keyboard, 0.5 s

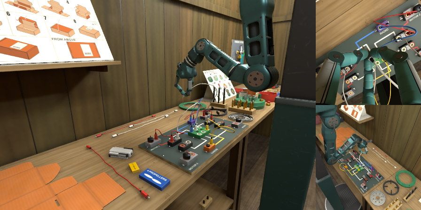R 135 182 876, 0 96 28, 96 8 -26, 6, tips 0 -9 149, 11 6 151, -11 6 151. Base. Camera 396, -1 27 96, 100 3 0

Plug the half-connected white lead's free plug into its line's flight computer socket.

> d56 f34 s22 k8 q1 l16 z16 thumb 0 3 -2 index -4 -2 -5 middle 4 -2 -6
